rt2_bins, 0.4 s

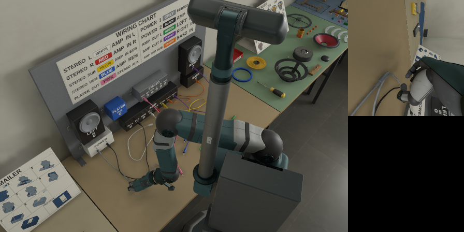R -32 503 42, 40 58 -71, -83 56 0, 10, tips 17 29 107, 18 65 108, 7 43 74. Base. Camera -579 94 1326, 60 23 -77, 36 -93 0

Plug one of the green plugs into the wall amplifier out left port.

0 123 131 101 128 128 130 228 128 128 128 128 128 128 128 128 128 128 128 128
